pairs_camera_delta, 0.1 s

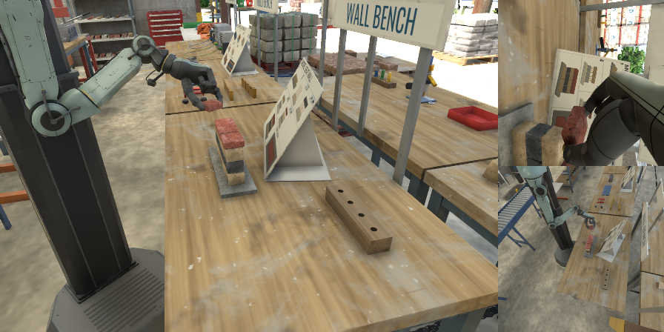R -124 -205 1044, 50 84 -19, 77 -34 54, 33, tips 20 20 149, 20 90 150, 8 54 76, -13 51 68. Base. Camera 1359, -4 -87 -49

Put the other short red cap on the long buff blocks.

position x=+13 y=+2 z=-16 rotation rx=+0.3 ry=+7.3 rz=+4.1 grip=-15 thumb thumb_x=+1 thumb_y=+23 thumb_z=-4 index index_x=+3 index_y=-24 index_z=-5 middle middle_x=+0 middle_y=-1 middle_z=+1 ring ring_x=+0 ring_y=-1 ring_z=+0 | base forward=+0 left=+0 turn_left=+0.0
